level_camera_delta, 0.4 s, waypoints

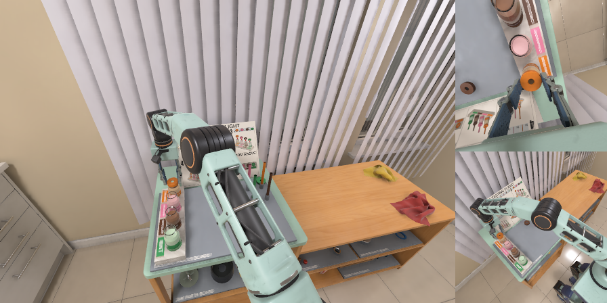R -241 561 607, 0 100 0, -99 0 -16, 47. Base. Camera 699, 0 57 82, 100 0 0

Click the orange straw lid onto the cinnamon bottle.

R500493500500500500489 B500500500
